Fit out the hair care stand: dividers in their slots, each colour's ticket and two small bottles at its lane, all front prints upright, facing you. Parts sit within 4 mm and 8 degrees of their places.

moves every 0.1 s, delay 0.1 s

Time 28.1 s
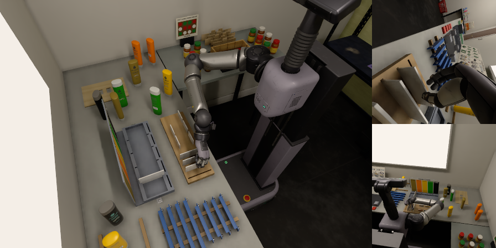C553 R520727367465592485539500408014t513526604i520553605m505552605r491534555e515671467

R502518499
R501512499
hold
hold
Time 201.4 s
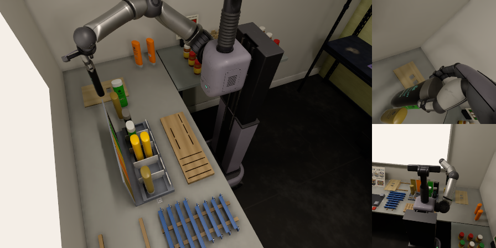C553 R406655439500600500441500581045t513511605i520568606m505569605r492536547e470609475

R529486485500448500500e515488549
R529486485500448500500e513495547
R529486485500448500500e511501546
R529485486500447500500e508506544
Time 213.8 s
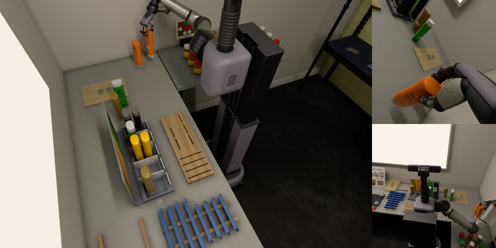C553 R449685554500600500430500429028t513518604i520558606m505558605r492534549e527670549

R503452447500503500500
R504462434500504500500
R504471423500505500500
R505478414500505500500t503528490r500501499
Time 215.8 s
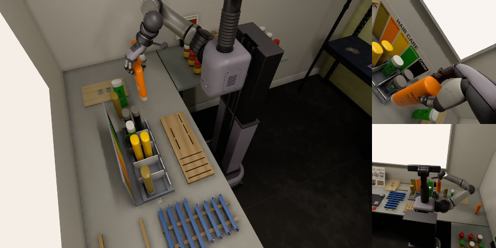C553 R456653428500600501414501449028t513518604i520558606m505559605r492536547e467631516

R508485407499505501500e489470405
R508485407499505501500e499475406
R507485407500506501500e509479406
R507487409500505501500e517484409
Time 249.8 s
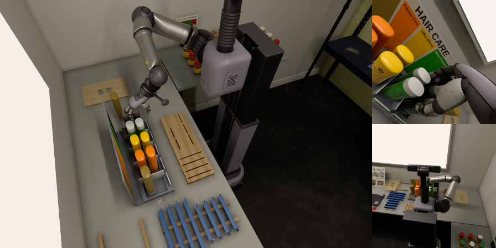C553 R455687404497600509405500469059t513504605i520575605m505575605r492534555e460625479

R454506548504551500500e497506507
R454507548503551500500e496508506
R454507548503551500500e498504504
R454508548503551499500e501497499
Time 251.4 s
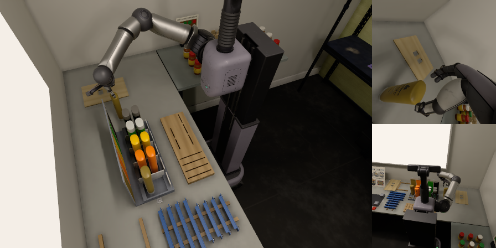C553 R418693441516598508454500589059t513504605i520575605m505575605r492534555e459627479

R501521499499495500500
R501524500
R501524500
R501521499
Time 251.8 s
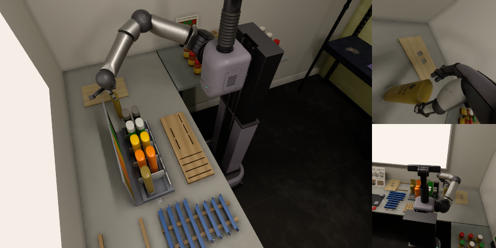C553 R418699441515598508450501586062t513502605i520577605m505577605r492534555e458628479

R501514499
hold
hold
hold
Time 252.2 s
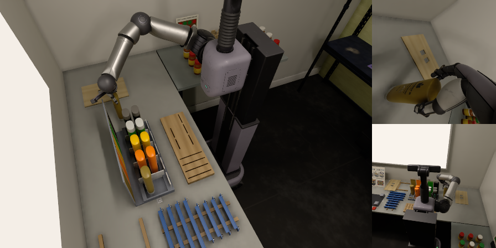C553 R418704441515598508449501586062t513502605i520577605m505577605r492534555e458630478

hold
Rt500504500i500496500m500496500
Rt500505500i500495500m500495500
Ri500495500m500495500
Rt499505500i500495500m500495500
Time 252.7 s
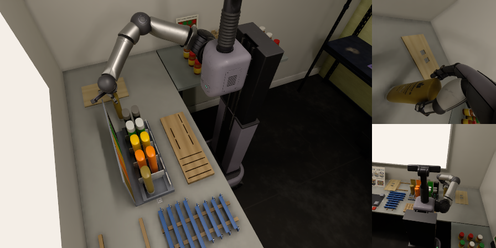C553 R418704441515598508449501586055t513505605i520573605m505573605r492534555e458630478

Ri500495500m500495500
Rt500504500i500495500m500495500
Rt500499500i500498500m501500500
Rt501511500i499496500m500496499r500500499
Rt501522497i499491499m500491498r500500497
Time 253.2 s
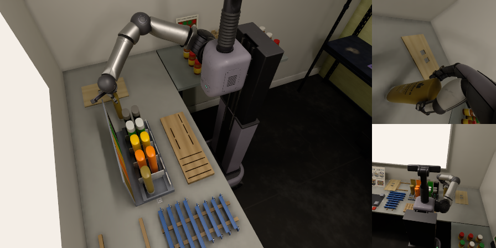C553 R418704441515598508449501586050t513506605i520568605m505569606r492534555e458630478

Rt502531494i498487498m500486497
R502498500i499486498
R502494500t502529493i498484497m500483496r500500498e500500503
R502487500r500500498e501497504
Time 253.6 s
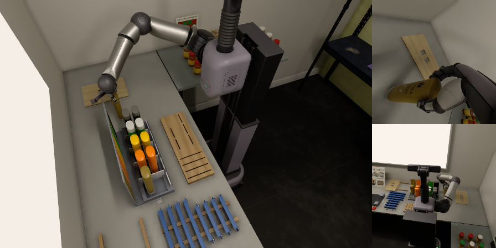C553 R418704441515598508449501586045t513510605i521567605m505569605r492534552e458630478

R504477500500498501500r500500498e503491507
R509468501500495501500r500500498
R518459504500489500500
R529453507500484500500t501529493r500501498
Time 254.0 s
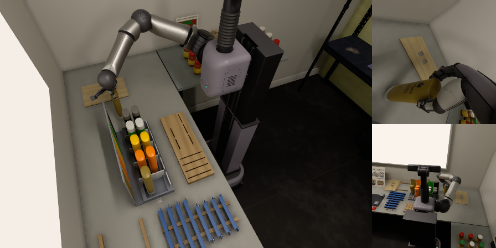C553 R420696442514599509446500584045t513510605i520567605m505568605r492534550e459626481

R542449510500476500500e520468540
R553449512501469500500e525469548
R563452512501461500500r500501499e528474553
R569456508501456500500e530478552
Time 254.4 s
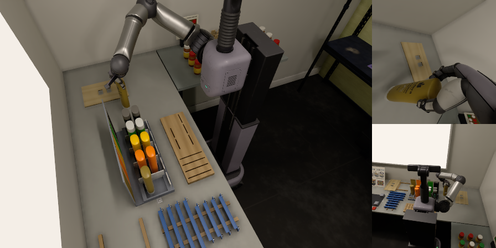C553 R431683445512599512427500569045t513510605i520567605m505568605r492535548e464619491

R569460498500452500500e528483544
R564463485500450500500e524486531
R554464469501449499500
R545465453501448499500
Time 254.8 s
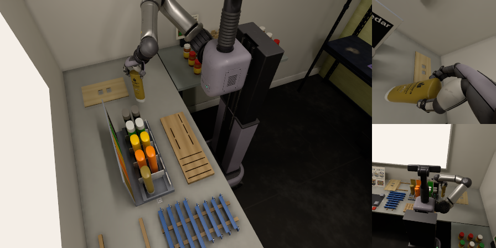C553 R453669443503599516402500519045t513510605i520567605m505568605r492536548e474611506

R535464438501448499500
R529464426500448500500e500487471
R524464418500448500500e495490463
R522464414500448500500e492494458
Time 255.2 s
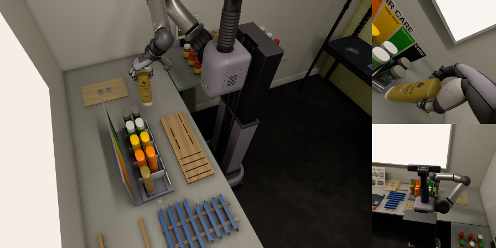C553 R462660427495598517404500472045t513510605i520567605m505568605r492536548e475607502

R521464412500448499500e490498454
R521463412499448499500e490502451
R521463412499448499500e489506447
R520463412499447499500e490509443
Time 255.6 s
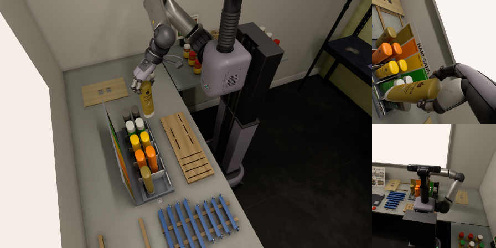C553 R469648398487598512438501422045t513510605i520567605m505568605r492536548e472606485

R520464412499447500500e492514436
R519465412498448500500e496518430
R519469415498450500500e502522425
R518475419498452499500
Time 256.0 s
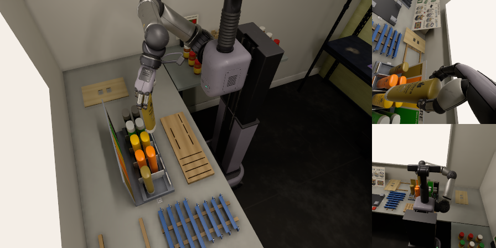C553 R474637372482598504487502401045t513510605i520567605m505568605r492536548e471610465

R516489429499457499500
R514505440499464499500
R511525454499472500500
R508542467499479500500
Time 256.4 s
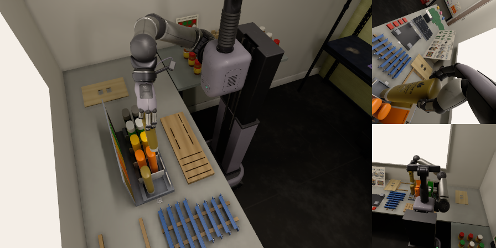C553 R479637351483599497528501404045t513510605i520567605m505568605r492536548e476618444

R505561479499487500500e489535487
R503575489499493500500e480538498
R502586496t500529493i499485498r500500499e476540505
R502590499e478539507
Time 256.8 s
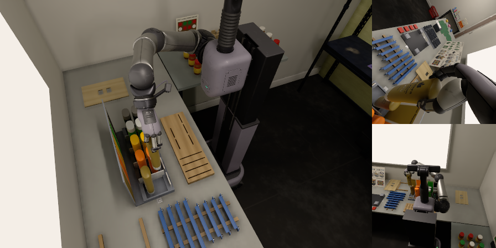C553 R480654346484598494539501408045t513510605i520567605m505568605r492536547e474626441

R502587501e482536506
R503581501e487534503
R502569502
R502557501
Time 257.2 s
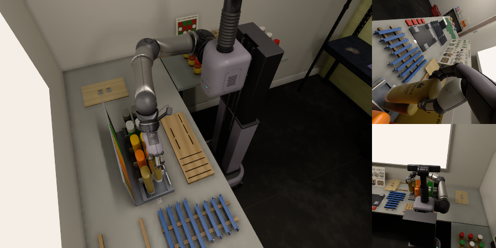C553 R480683346484598494539501408044t512510605i521566605m505568605r492536547e467640443

R502542501
R502530501
R502517501
hold
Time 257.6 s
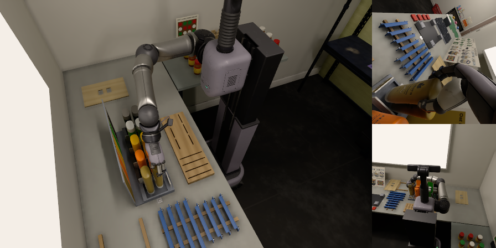C553 R480694346484598494539500408044t512510605i521566605m505568605r492536547e466644442

Rt503529493
hold
hold
R501501500
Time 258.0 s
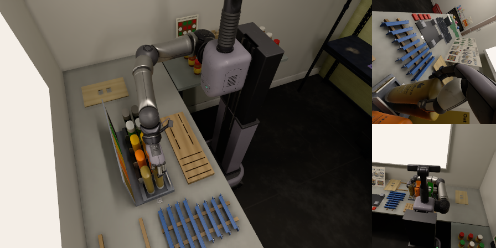C553 R480696346484598494539501408044t512510605i521566605m505568605r492536547e466645442

R500504500
R500508500500499500500
R500510500
R500510500
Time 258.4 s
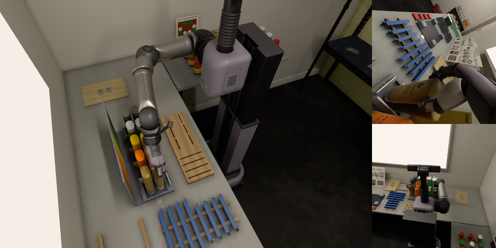C553 R480698346484598494540501408044t512510605i521566605m505568605r492536547e466645442

R500510500
R500509500
R501507500
R501504500
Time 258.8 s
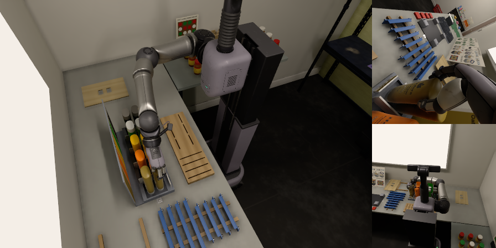C553 R480701346484599494540501408044t512510605i521566605m505568605r492536547e466647442

hold
Rt504529493
hold
hold
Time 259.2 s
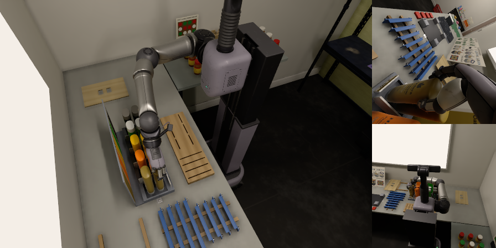C553 R480702346484599493540500408044t513510605i521566605m505568605r492536547e466647442

R500501500t501515498i499493499m500492498
Rt499500500i500499500m500501500e499504502
Rt499499500i500502500m500502500
Rt499498500i500503500m500503500
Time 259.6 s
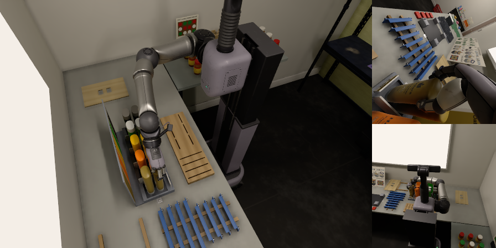C553 R480702346484598493540500408048t513508605i521567605m505569605r492536547e466648442

R501500500t500498500i500504500m500504500
Rt500494500i500507500m500507500r500499502
Rt500496500i499506500m500505500r500499504
Rt500498500m500501500r500500505
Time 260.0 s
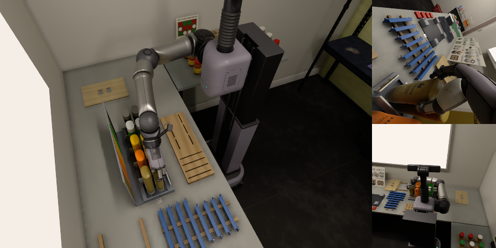C553 R480702346484599494540501408058t513504605i521573606m505575606r492535548e466648442

R501496501t500501500i499501500r500499505
R501489500r500499504
R501477501r500499504
R502463501
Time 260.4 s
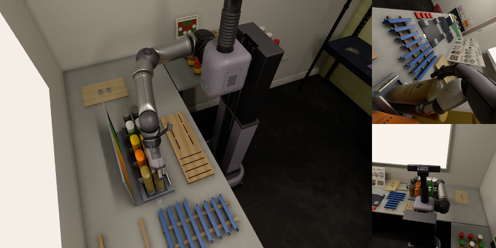C553 R480701346484599494540500408059t513503605i520575605m505575606r492534554e466648442

R506451506500503499500e499476509
R512445514501508497500
R521447526501515495500
R529455539502523492500
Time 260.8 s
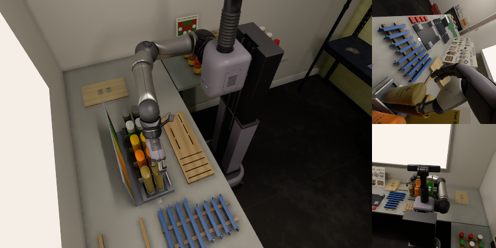C553 R481687348485599495536500407059t513503605i520575605m505575606r492534556e466641444

R536466547502527490500e499453536
R539477551502529489500e501458536
R535486545501526490500e502466531
R527491536501521492500e503475524
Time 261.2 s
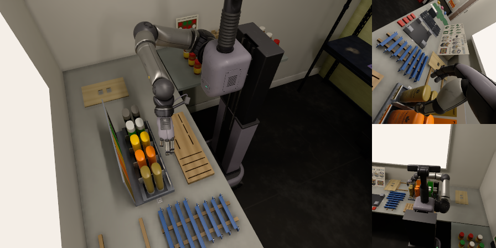C553 R492676362494600499510500401059t513503605i520575605m505575606r492534556e465627454

R518495524500514495500
R510497513500508497500
hold
hold
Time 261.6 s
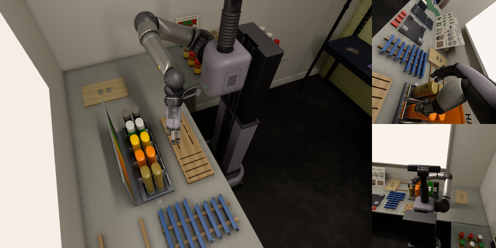C553 R498674370499600499494499400059t513503605i520575605m505575606r492534556e466620460

hold
hold
hold
hold
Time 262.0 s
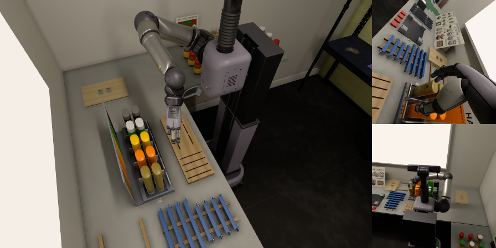C553 R498674370500600500494500400059t513503605i520575605m505575606r492534556e466620460

hold
hold
hold
hold
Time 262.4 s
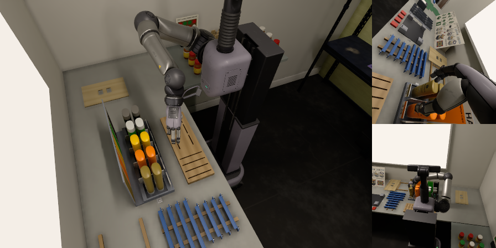C553 R498674370500600500494500400059t513503605i520575605m505575606r492534556e466620460

done
